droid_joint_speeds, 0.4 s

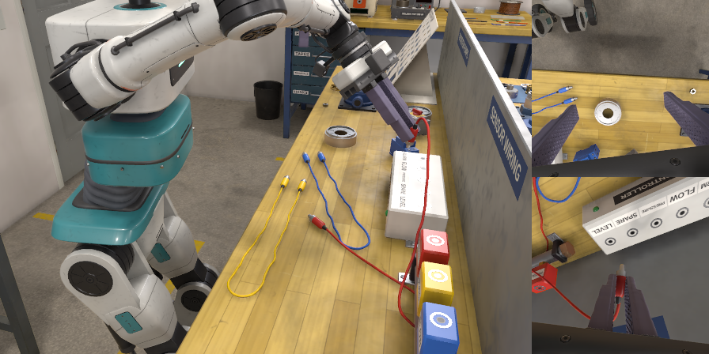R joints 120 17 -112 96 -105 82 -57, 594 -118 211, 61 -27 -75, 62 74 24, 13. L joints 141 64 -114 99 -65 109 -145, 396 366 284, 0 0 -100, 0 100 0, 128. Torso joints 351. Base. Camera 382 -936 548, -6 88 -48, 100 7 0

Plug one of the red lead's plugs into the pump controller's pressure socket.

[-0.15, -0.50, -0.19, -0.33, -0.34, -0.08, -0.31, 1.00, 0.00, 0.00, 0.00, 0.00, 0.00, 0.00, 0.00, 0.00, 0.000, 0.000, 0.000, 0.000]
